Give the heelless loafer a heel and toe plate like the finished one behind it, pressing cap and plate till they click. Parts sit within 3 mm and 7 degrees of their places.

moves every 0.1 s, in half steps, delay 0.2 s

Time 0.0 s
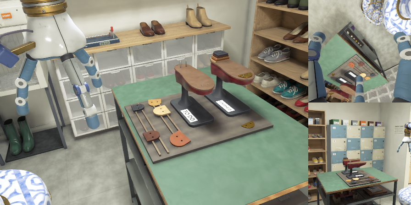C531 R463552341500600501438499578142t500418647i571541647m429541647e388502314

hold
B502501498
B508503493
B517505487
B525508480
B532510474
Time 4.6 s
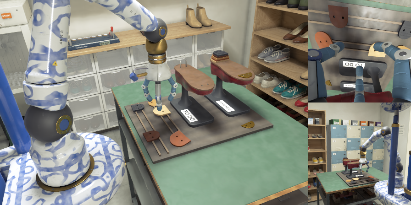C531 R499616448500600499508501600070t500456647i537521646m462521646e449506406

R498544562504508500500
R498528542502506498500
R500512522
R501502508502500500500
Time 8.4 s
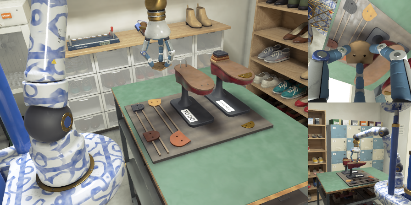C531 R504580463499600501598500522046t500471647i528516647m472517647e444506409

R560504520500548500500
R546508515500532500500
R523506508500516500500
hold
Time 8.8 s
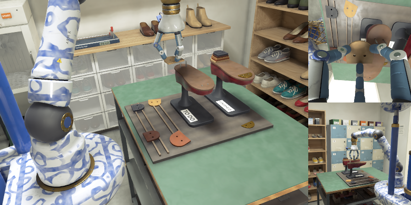C531 R516580467499600500599501487046t500471647i528516647m472517647e451513419

hold
hold
R509500511502500498500
R519502526
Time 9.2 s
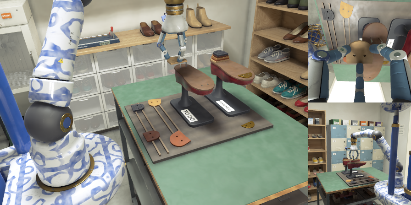C531 R517580468499600501599501484046t500471647i528516647m472517647e451513420

R528506539500502498500
R533508543
R526512534
R516514520
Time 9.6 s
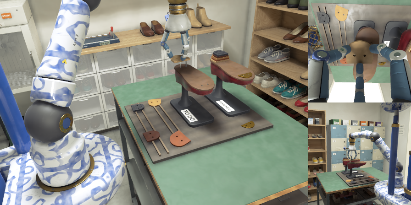C531 R522581475500600500599500483046t500471647i528516647m472517647e457519426

R507516507
R502516502
hold
hold
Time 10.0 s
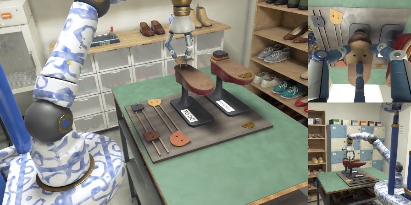C531 R524584477501600501599500483046t500471647i528516647m472517647e459522428

R498500500
hold
R500502500
R500510500
R500522500
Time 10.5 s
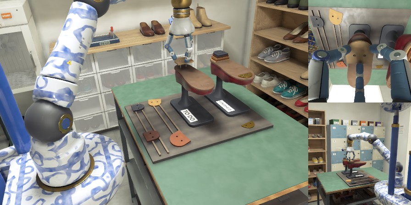C531 R524585478501600501599499483046t500471647i528516647m472517647e459522428

R500526500
R500526498
R500516500
hold
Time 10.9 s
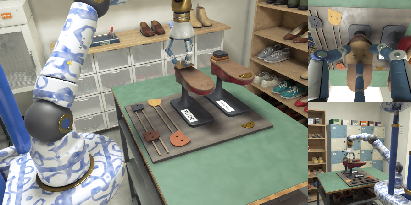C531 R524590477501600501599500483046t500471647i528516647m472517647e458522429

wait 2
Rt500508497i490494496m510494496
Rt500499499i498499499m502498499
R500498500t500490500i506504500m494503500
Rt500486500i509506500m491505500
Ri510506500m491506500
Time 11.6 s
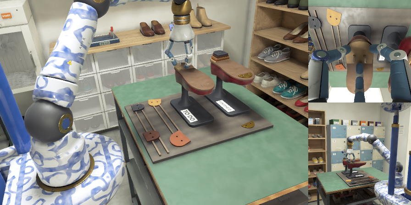C531 R524590478501600501599499483048t500469646i528516646m472516646e458522429

Ri506503500
Rm498501500
hold
R500498498
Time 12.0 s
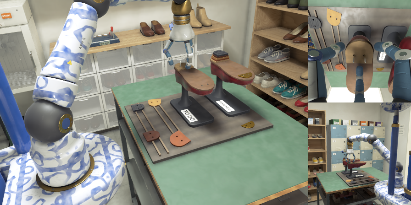C531 R524590478501600501599499483069t500457647i537521647m463521646e458522429

hold
R500488500
R500472500
R494458477502486500500
R483450435504462502500
R472450398506442501500
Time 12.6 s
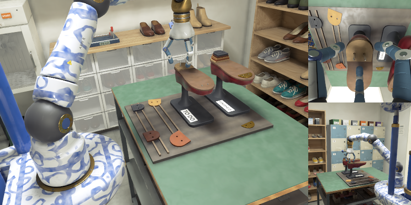C531 R524586477501600501599499484069t500457647i537521647m463521646e458520427

R468462383506436501500
R466484383504434502500
R466504383504432500500
R468532387506430499500
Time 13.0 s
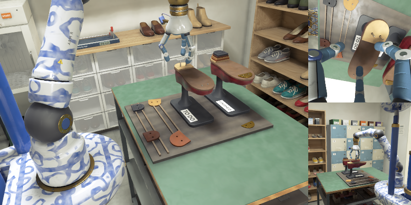C531 R518578457499600506597499524069t500457647i537521647m463521646e450506407

R472562400506430499500
R478586418506432497500
R483602433508434497500
R490606441508436497500
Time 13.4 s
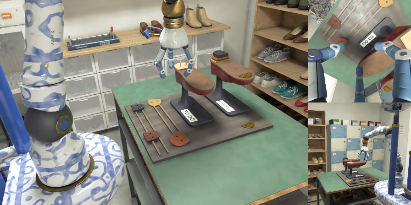C531 R512587435497600509574496567069t500457647i537521647m463521646e445501392

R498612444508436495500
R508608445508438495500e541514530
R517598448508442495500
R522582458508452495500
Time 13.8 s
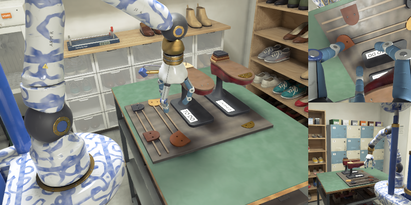C531 R510610423495599513536489593069t500457647i537521647m463521646e451503394

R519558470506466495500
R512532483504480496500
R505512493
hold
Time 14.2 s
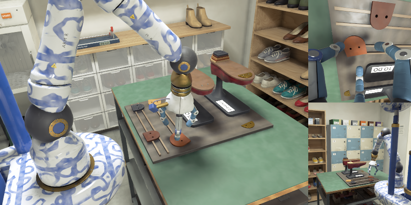C531 R513625415493598516506485599069t500457647i537521647m463521646e461507398

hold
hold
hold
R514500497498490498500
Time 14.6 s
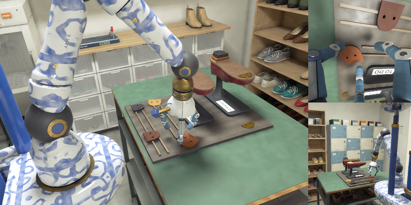C531 R514626415494598516504484599069t500457647i537521647m463521646e461507398

R527502493498482496500
R533504493498482496500
R529502491497484494500
R516500494498490496500
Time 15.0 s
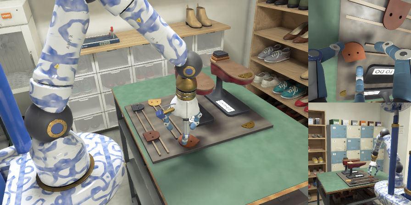C531 R518626414494599514495486599069t500457647i537521647m463521646e464508399

hold
R500500500
R500500500
R500502500t500503500i498499500m502499500
R500512500t500505500i496498500m504498500
R500522500t500505500
